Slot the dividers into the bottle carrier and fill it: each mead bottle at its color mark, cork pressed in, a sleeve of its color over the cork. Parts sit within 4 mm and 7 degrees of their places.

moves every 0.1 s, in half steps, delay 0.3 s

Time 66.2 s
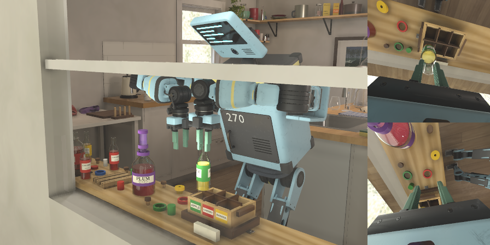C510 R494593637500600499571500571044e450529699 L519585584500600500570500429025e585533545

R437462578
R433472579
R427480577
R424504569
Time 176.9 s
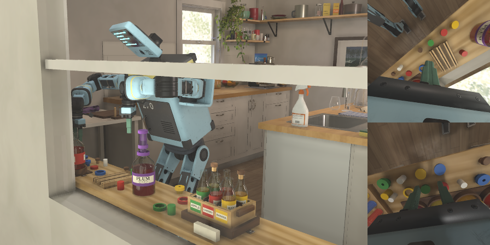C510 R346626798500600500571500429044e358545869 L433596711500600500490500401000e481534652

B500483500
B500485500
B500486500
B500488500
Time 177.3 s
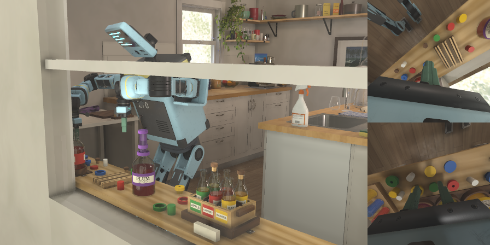C510 R340626803500600500571500429044e354545874 L427596717500600500490500401000e476534656

B500490500
B500493500
B500495501
B500496500
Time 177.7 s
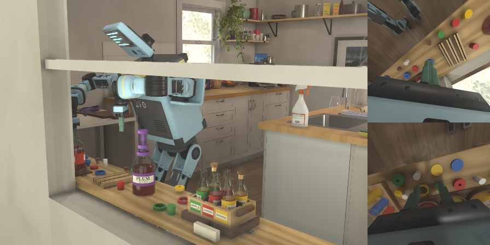C510 R336626807500600500571500429044e349545878 L423596721500600500490500401000e471534660

hold
hold
hold
hold
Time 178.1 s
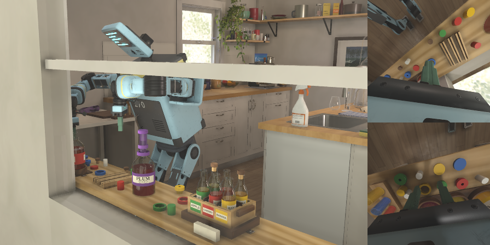C510 R335626809500600500571500429044e347545880 L422596722500600500490500401000e470534662

hold
hold
R475494520 L481516521500500500540
R450488540 L460534542500500500540
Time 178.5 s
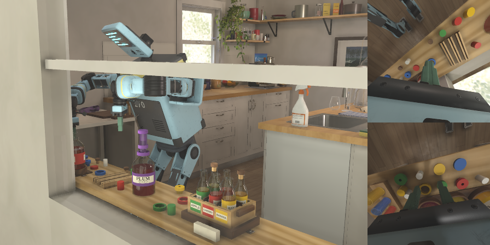C510 R335626808500600500571500429044e347545880 L422596722500600500490500401000e470534662

R431486557 L444548560500500500540
R422484562 L436552565500500500528
R419484565 L434554569
R416484566 L434554569
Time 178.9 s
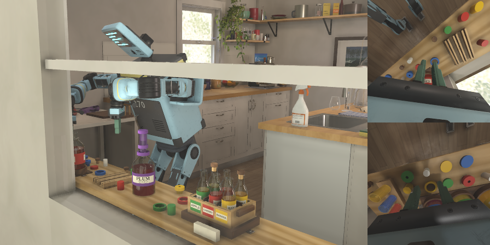C510 R328624814500600500571500429044e350545883 L416600728500600500490500401024e463537665

R416486566 L434556569499498502500e429532567
R418490567 L434556569
R416496566 L435556567
R417502564 L438558566
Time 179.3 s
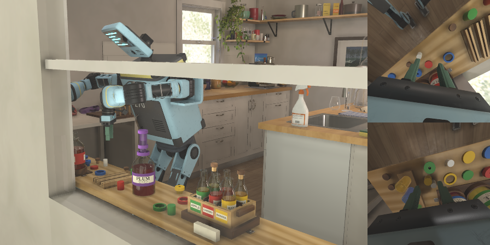C510 R310621828500600500571500429044e354545887 L402612742501600500490500401044e446545677

R419514563 L443562557
R425528561 L453564548
R441550548 L467556534
R458566531 L479544520
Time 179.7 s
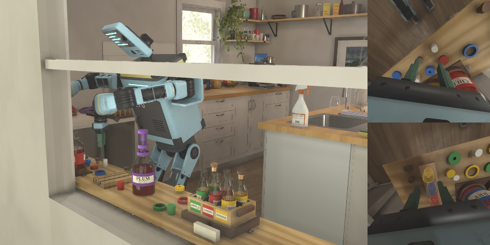C510 R290621844501600500571500429044e351545885 L387626758501600500491500400044e430555697

R476564518 L490524509
R487548510499500502500
R496526505
L501500498
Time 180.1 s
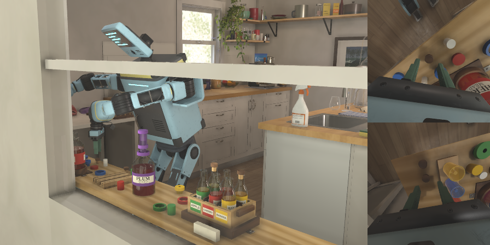C510 R281632851501600500571500429044e347546879 L382636763500600500491500400044e428560705

hold
Re496492499
L500500500
hold
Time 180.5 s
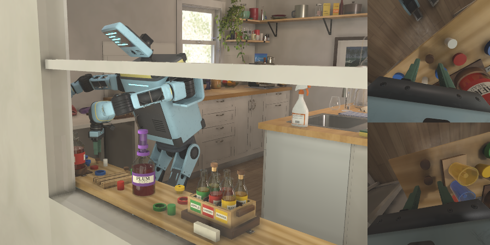C510 R280636852500600500571500429044e345548876 L382636764500600500491500400044e428561705

hold
hold
R502524501 L501522498
R503548503 L500544496
R503550503 L499548497
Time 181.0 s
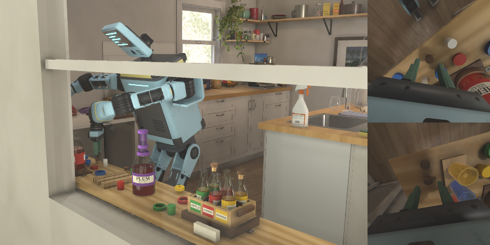C510 R280636852500600500571500429044e344547875 L382636763500600500491500400044e428561705

R499536502 L498536499
R500520500 L500518500
hold
L500500500
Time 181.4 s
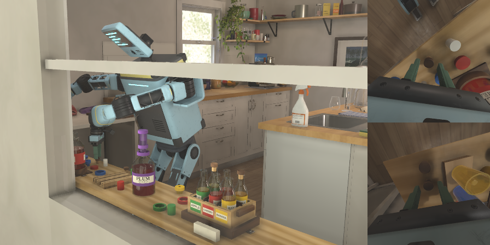C510 R280644853500600500571500429044e342548873 L382643763500600500491500400044e428565706

hold
hold
hold
R500500500500500500475 L500500500500498500475
hold
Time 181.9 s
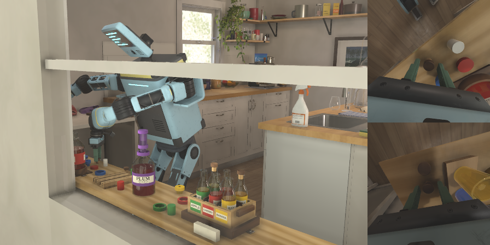C510 R280646853500600500571500429044e342549871 L382645763500600500491500400044e428566707

hold
hold
hold
hold
R503482499500500500493 L504484495500500500493
